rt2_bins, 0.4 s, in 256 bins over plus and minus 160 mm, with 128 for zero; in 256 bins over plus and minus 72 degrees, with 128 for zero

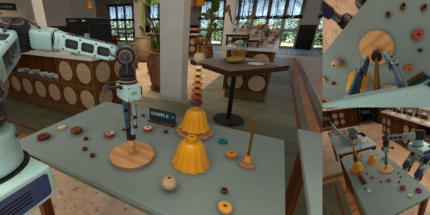R 481 -30 143, -1 0 -100, 46 89 0, 52. Base. Camera -106 -493 524, 81 44 -38, 48 -88 0

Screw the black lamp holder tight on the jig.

0 128 128 128 127 127 213 160 128 128 128
